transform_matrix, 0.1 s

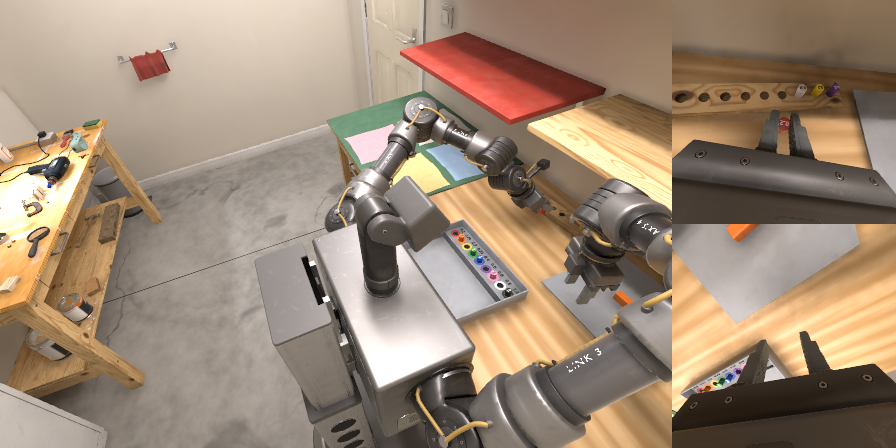R 475 -90 147, 0 0 -100, -34 -94 0, 44. L 676 197 82, 70 -16 -69, -22 -98 0, 15. Base. Camera -78 -355 860, 13 71 -70, 93 -33 -16
right matrix: 0.940 -0.341 -0.001 0.475 -0.341 -0.940 0.001 -0.090 -0.002 -0.001 -1.000 0.147; gripper: 0.044
left matrix: 0.676 -0.220 0.703 0.676 -0.154 -0.976 -0.157 0.197 0.721 -0.002 -0.693 0.082; gripper: 0.015
base: 0.000 0.000 0.000

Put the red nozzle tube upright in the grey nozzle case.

right matrix: 0.940 -0.341 -0.001 0.475 -0.341 -0.940 0.001 -0.090 -0.001 0.000 -1.000 0.147
left matrix: 0.647 -0.369 0.667 0.651 -0.257 -0.929 -0.265 0.206 0.718 0.000 -0.696 0.084; gripper: 0.010
